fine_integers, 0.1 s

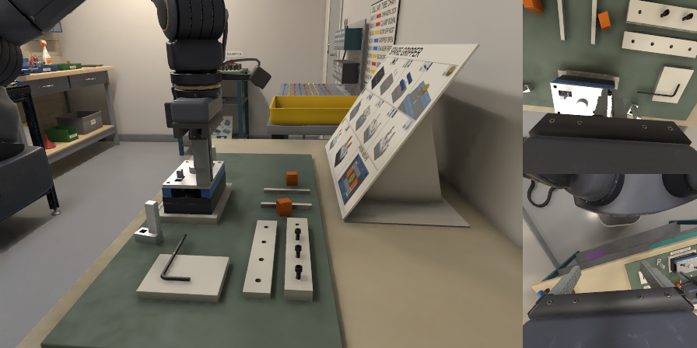R 274 -121 320, 0 0 -100, 0 100 0, 110. L 463 216 83, 0 0 -100, 26 -97 0, 7. Base. Camera 693 -208 266, -29 89 -36, 95 31 -1
27361,-12077,32000,1,-31393,14,11000,46260,21562,8275,-31127,-4069,21,726,0,0,0

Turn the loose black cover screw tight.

27337,-12063,32018,0,-31407,20,11000,46224,21546,8297,-31123,-4084,27,2226,-21,17,2
